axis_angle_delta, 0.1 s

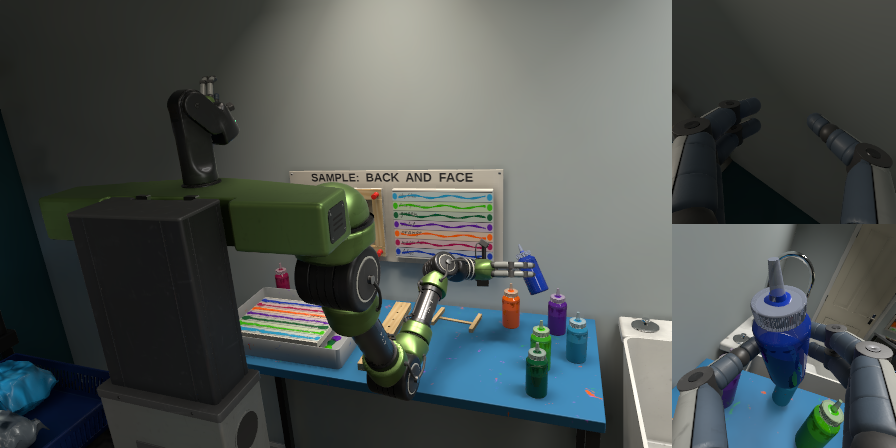R 674 -506 219, 8 -100 2, -90 -7 42, 42, tips 0 -30 145, 12 29 146, -12 29 147. L 758 465 750, 80 29 53, 50 18 -85, 46, tips 0 32 145, 12 -31 146, -12 -31 147. Base. Camera -678 -573 805, 87 39 -30, 38 -92 -10

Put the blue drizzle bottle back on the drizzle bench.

right position: -2.4 -2.9 -7.2; rotation: 0.57 -0.67 -0.48 22.1; gripper: 2.6; thumb: 0.0 0.9 -0.2; index: 0.0 -0.6 -0.1; middle: 0.0 -0.7 -0.1
left position: 0.0 0.0 0.0; gripper: 4.6; thumb: 0.0 0.0 0.1; index: 0.0 0.0 0.0; middle: 0.0 0.0 0.0
base: 0.0 0.0 0.0
